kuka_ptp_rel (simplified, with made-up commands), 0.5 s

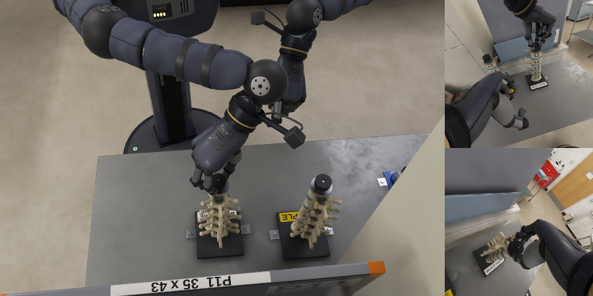R joints 108 -6 -106 45 82 -109 116, 648 -49 249, 1 0 -100, 28 -96 0, 20, tips 10 28 124, 25 63 125, 4 64 125, -10 43 56, -22 41 51. L joints 91 56 -79 121 75 -61 68, 500 104 226, -7 -41 -91, -98 18 0, 31, tips 16 -15 108, 16 -79 108, 6 -44 74, -10 -40 66, -21 -39 59. Torso joints 675. Base. Camera 1014 -174 926, -53 19 -82, 33 94 1

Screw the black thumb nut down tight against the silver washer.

R: PTP_REL {A1 -1.85, A2 -5.15, A3 -0.46, A4 -11.42, A5 -0.25, A6 -3.37, A7 0.35}
R: GRIP(5.2)
R: SET_thumb({thumb_x 2.1, thumb_y 0.7, thumb_z 0.1})
L: PTP_REL {A1 -0.03, A2 0.03, A3 0.00, A4 -0.05, A5 0.04, A6 0.05, A7 -0.09}
